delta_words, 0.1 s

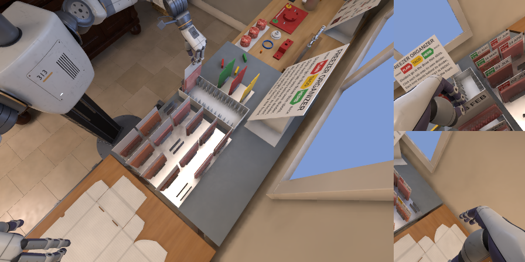R -331 440 -74, 0 100 0, 93 0 -37, 96, tips 15 -12 123, 21 106 124, 4 106 125, -13 107 122, -28 104 102. L -7 645 573, -1 99 -13, -77 7 63, 0, tips 15 -41 123, 23 -52 125, 6 -51 125, -10 -42 56, -22 -42 51. Base. Camera 906, 1 94 35, 100 -1 0

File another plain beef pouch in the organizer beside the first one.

R near 1 L right 1 down 18 away 3 tipaway 0t506460474i495522488m498520486r500500500l501501501
